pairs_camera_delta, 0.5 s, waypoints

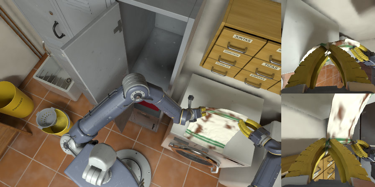R 616 169 1123, -43 -55 72, -90 36 -26, 0. L 388 109 1141, 74 -5 68, 67 -10 -74, 0. Camera 2229, -1 -39 -92

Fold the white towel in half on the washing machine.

R: position x=+15 y=-50 z=+25 rotation rx=+0.7 ry=+5.0 rz=+1.6 grip=-1 | L: position x=+14 y=-48 z=+25 rotation rx=+4.5 ry=-2.9 rz=-6.9 grip=+1
